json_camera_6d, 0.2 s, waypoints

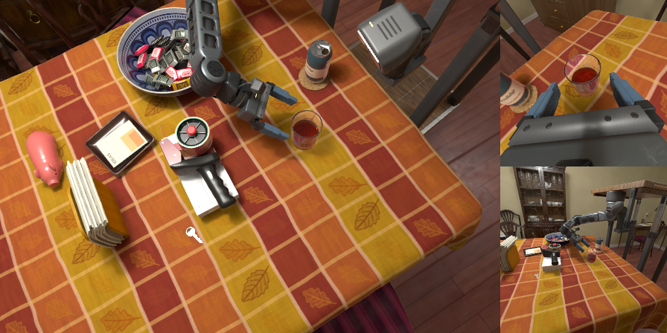R 93 -123 918, 85 36 38, -24 91 -34, 94. Camera 921, -5 -35 -93
{"arm": {"position": [0.093, -0.123, 0.918], "rotation": [0.470, -0.196, -0.861, -0.239, 0.910, -0.338], "gripper": 0.094}}

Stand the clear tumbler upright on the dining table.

{"arm": {"position": [0.124, -0.108, 0.938], "rotation": [0.470, -0.196, -0.861, -0.237, 0.912, -0.336], "gripper": 0.094}}
